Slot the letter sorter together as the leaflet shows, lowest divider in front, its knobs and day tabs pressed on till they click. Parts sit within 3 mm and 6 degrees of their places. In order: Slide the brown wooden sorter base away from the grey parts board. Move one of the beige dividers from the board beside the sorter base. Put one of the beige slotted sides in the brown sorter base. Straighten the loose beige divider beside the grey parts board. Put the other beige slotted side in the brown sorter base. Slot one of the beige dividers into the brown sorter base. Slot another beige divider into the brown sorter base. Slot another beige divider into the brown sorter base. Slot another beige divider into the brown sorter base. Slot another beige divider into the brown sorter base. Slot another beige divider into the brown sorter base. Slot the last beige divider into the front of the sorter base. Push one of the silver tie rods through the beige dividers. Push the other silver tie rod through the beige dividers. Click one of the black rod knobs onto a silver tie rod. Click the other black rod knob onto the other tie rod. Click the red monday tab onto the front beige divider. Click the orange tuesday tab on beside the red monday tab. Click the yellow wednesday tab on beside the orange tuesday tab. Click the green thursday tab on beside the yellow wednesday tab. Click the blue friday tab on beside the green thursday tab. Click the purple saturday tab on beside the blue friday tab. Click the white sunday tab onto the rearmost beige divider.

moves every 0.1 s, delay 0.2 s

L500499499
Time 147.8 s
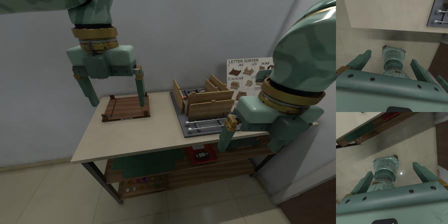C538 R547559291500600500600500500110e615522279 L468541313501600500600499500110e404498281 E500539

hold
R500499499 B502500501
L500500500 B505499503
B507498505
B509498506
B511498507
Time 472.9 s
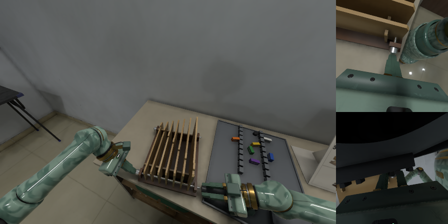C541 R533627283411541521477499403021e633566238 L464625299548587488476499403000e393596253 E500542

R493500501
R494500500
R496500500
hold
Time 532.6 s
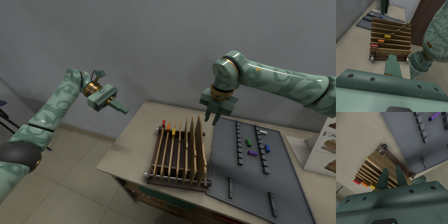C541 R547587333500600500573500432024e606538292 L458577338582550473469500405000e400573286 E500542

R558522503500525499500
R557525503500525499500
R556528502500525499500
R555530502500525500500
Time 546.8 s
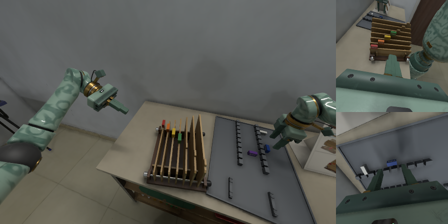C541 R623615327500600500463500407052e633548257 L458577338582550473469500405000e400573286 E500542

R499523499
R499523499
R500520500
R500516500
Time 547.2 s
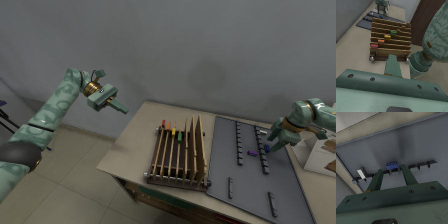C541 R623622327500600500462500408052e632550258 L458577338582550473469500405000e400573286 E500542

R500512500
R500507499
hold
hold
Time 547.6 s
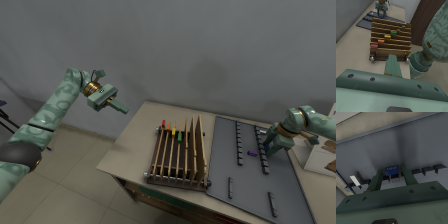C541 R623630327500600500462500408052e631553259 L458577338582550473469500405000e400573286 E500542

R500499500500500499460
R500499500500500499460
R500499499500500500460
R500499499500500500490
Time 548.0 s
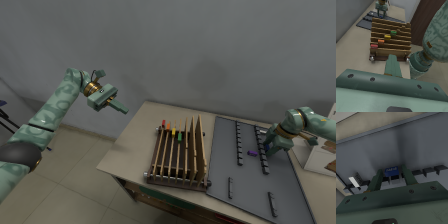C541 R623630327500600500462500408044e631553259 L458577338582550473469500405000e400573286 E500542

R500499500500500500490
R500499500500500500490
hold
hold
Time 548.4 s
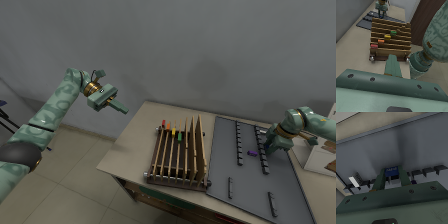C541 R623630327501600500462500408034e631553259 L458577338582550473469500405000e400573286 E500542

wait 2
R500493500
R499485499
R496471499
R491460498500499499500
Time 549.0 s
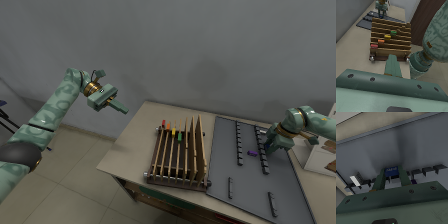C541 R623629327501600500462500408034e631553259 L458577338582550473469499405000e400573286 E500542

R478454496500498498500
R463456493499498496500
R453461491499497495500
R448466491499497494500
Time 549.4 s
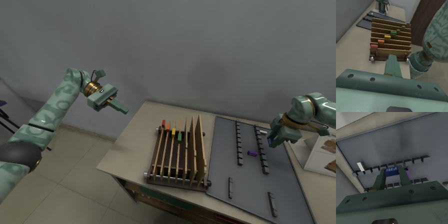C541 R617613326503600501463501407034e633548257 L458577338582550473469500405000e400573286 E500542

R446469490499496494500
R445471490500496494500
R444473490500496495500
R443475490500496494500
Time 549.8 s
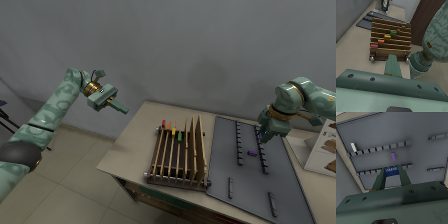C541 R596598323511599500468504405034e631544262 L458577338582550473469499405000e400573286 E500542

R442478491500496494500
R441480491500496494500
R441484490500496494500e461482542
R441487490500496494500e456478540
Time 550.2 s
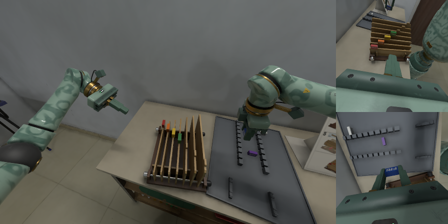C541 R569588319521598502475507404034e619539280 L458577338582550473469499405000e400573286 E500542

R440492491501496494500e449479538
R440495491501496494500e444480534
R439498490501495494500
R440500490501495494500
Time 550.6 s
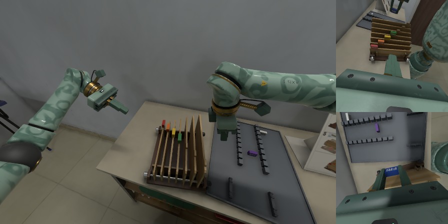C541 R547584315529596504480510403034e604532293 L458577339582550473469500405000e400573286 E500542

R446504491501496495500
R454508493501496496500e448494511
R469511496e465499506
R484511498500499499500e482505503
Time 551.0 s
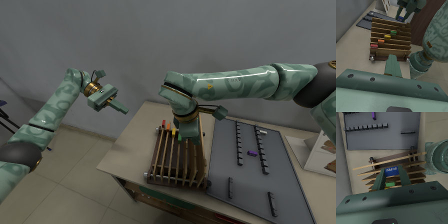C541 R524585312537593507487513402034e578528303 L458577339582550473469499405000e400573286 E500542

R495508499
hold
hold
hold
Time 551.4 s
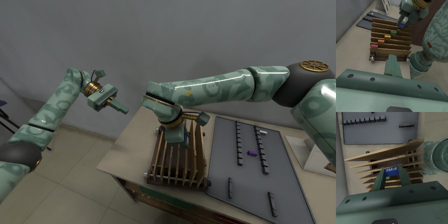C541 R517589311538592508489513401034e567528305 L458577339582550473469500405000e400573286 E500542

hold
R500504500
R498509500501500500500
R498511500
R499510500
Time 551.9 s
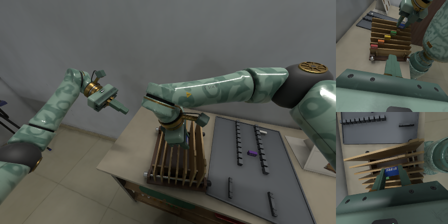C541 R517590311538592508489513401034e568529305 L458577339582550473469500405000e400573286 E500542

R500507500
R501504500
R503501500
R505501501
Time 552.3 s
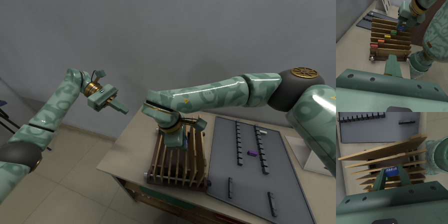C541 R516594311538592509489514402034e567532305 L458577339582550473469500405000e400573286 E500542

R507500502
R507500502500500501500
R505500501499500508500
R504501500499500515500
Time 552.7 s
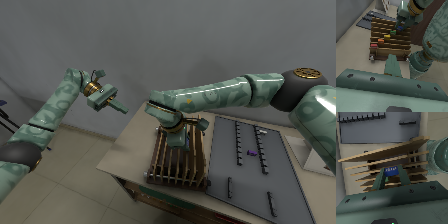C541 R519594312538592509489514402034e569532305 L458577339582550473469500405000e400573286 E500542

R504503500497500519500
R503504500496499519500
R501504500495499517500
R499505500495500515500
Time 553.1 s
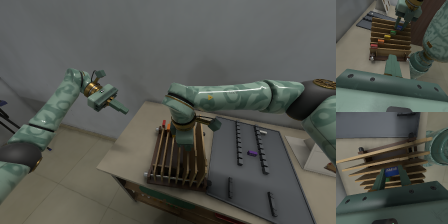C541 R520594312517598506487508401034e580537304 L458577339582550473469500405000e400573286 E500542

R497505499497500510500
R495504499499500504500
R495501499
hold
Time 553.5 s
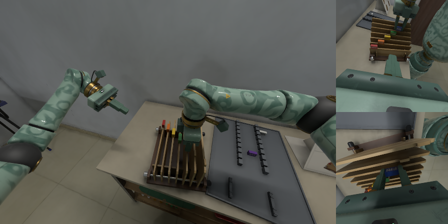C541 R519596312500600500486500401034e590545300 L458577339582550473469499405000e400573286 E500542

hold
hold
R500503499
R500507499
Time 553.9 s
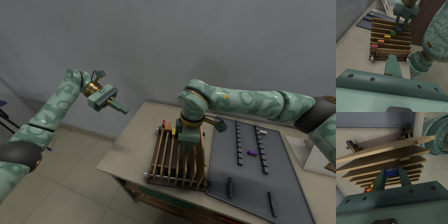C541 R518596312499600500486500401034e589546300 L458577339582550473469500405000e400573286 E500542

R500509499
R500511499
hold
hold
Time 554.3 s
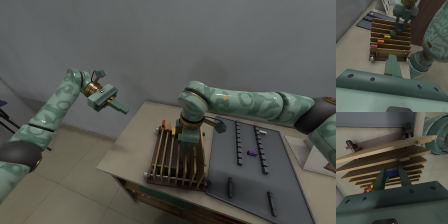C541 R518597312499600501486501401034e589546301 L458577339582550473469500405000e400573286 E500542

R500507499
R500504499
R500501499
R500498499
R500497499
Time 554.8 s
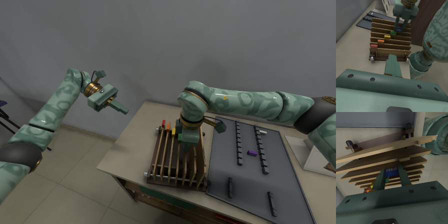C541 R518597312500600500486500401034e589546301 L458577339582550473469500405000e400573286 E500542

hold
hold
hold
R499499499500500500510
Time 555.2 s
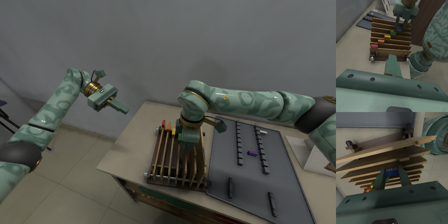C541 R518597312500600500486500401034e589546300 L458577339582550473469500405000e400573286 E500542

hold
hold
R501499500
R501498500
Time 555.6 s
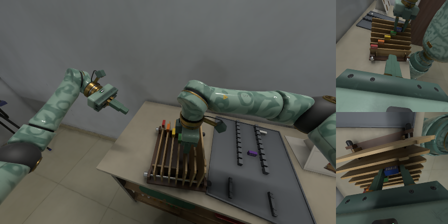C541 R518596312500600500486500401044e589546300 L458577339582550473469500405000e400573286 E500542

R500493499e499500501
R501486499
R506474500
R514467501500501500487
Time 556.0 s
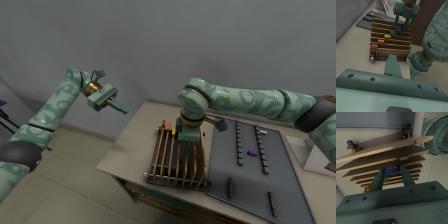C541 R518594312500600500486500401044e589545300 L458577338582550473469500405000e400572286 E500542

R533477502500502500500
R551493505500503500500
R560508506500503500500
R560515506499503500500
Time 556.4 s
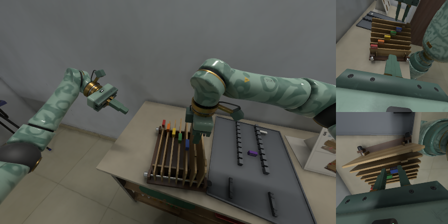C541 R528584313499600500485500401031e595539298 L458577338583550473469500405000e400572286 E500542

R560518506499503499500
R559518506500504499500
R559518506500504499500
R560518506500503500500
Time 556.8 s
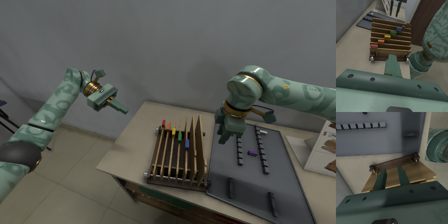C541 R552590315500600500480500402031e615540284 L458576338582550473469500405000e400573286 E500542

R559518506500503500500
R559518506500504499500
R559520507501504499500
R555523506501503500500
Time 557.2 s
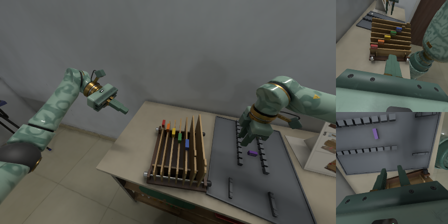C541 R577598318499600499475499403031e627542269 L458576338582550473469500405000e400573286 E500542

R546528505500502500500
R534531503500502499500
R519527502
R507518501
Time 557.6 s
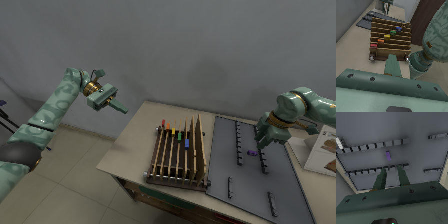C541 R599609320499600499471499404031e633544258 L458576338582550473469500405000e400573286 E500542

R500509500
hold
hold
hold
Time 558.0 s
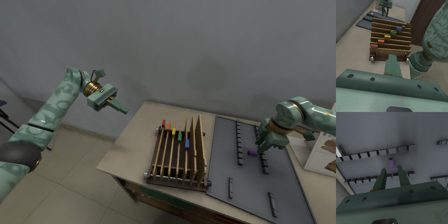C541 R602616321500600500471500404031e633546257 L458576338582550473469500405000e400573286 E500542

hold
R500505500
R500511500
R499519500
R499523500
R499522500500500501500
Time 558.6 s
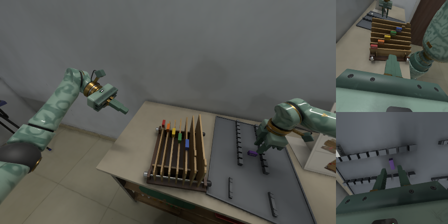C541 R602619321500600500471500404031e632547258 L458576338582550473469500405000e400573286 E500542

R500519500
R500516499
R500513499
R500507500
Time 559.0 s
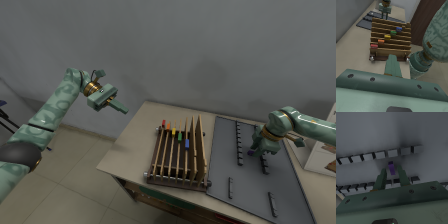C541 R602627321500600499471499404031e632550259 L458576338582550473469500405000e400573286 E500542

hold
hold
R500499499500500500470
hold
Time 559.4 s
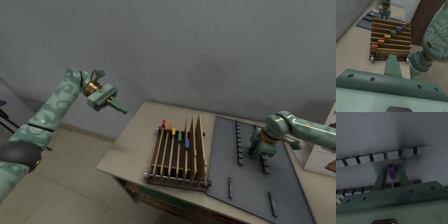C541 R602631321500600500471499404031e631551260 L458576338582550473469500405000e400573286 E500542

hold
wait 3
R500494500
R497486499500498500500
R486477495499491499500
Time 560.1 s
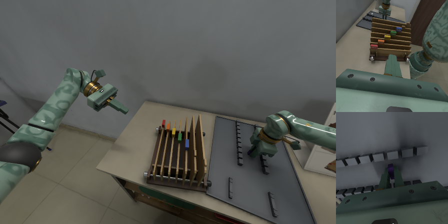C541 R602630321500600500471499404012e631551260 L458576338582550473469500405000e400573286 E500542

R473471492497483499500
R461467488494476499500
R453466486493471498500
R450467485493468497500
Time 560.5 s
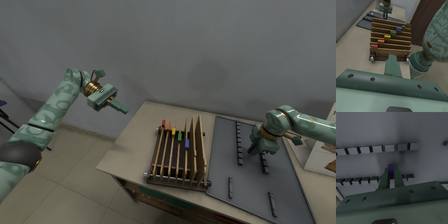C541 R596622319501600498482498402012e631549260 L458576338582550473469500405000e400573286 E500542

R449468485493467496500
R449468486493467495500
R449468486494468495500
R449467486495468494500
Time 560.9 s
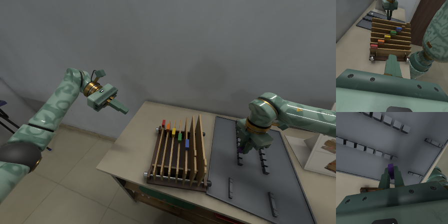C541 R576609314507599491525489404012e626544271 L458576338582550473469500405000e400573286 E500542

R449467486495467494500
R450468487496468493500
R450468488497468493500
R450469489498468493500
